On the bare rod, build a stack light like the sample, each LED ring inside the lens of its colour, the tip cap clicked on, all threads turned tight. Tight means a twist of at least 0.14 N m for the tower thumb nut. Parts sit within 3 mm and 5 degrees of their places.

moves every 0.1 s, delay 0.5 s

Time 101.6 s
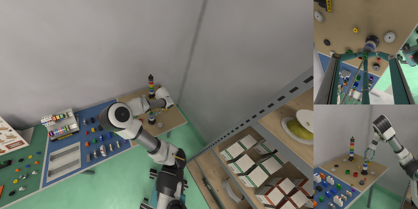C553 R489696375471595509517514402016t500484699i511507699m487507699e462586300 E426553

Rt500499500i501500500m499500500
R500497499500500501500t500499500i501501500m499501500
R501488498t500498500i502501500m499501500
R504478497t500498500i502501500m498501500
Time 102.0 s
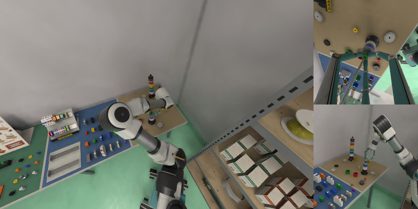C553 R488696375471595509517515403016t500484699i511507698m487506699e461586300 E426553

R513473494t500495500i506503500m495503500e510489493
R524475491t500489500i511506500m490506500
R533480493499500499500t500485500i515508500m486508500
R538484499497500498500t500485500i514508500m486508500
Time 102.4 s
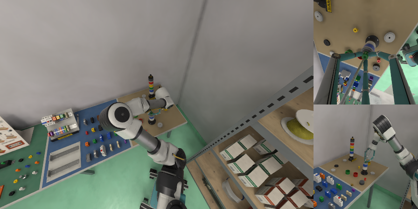C553 R489696375471595509517514402020t500483699i513508699m486508699e462585300 E426553

R533490515496500497500m491506500
R526496532495500496500
R513503549495499495500
R500507558494499494500
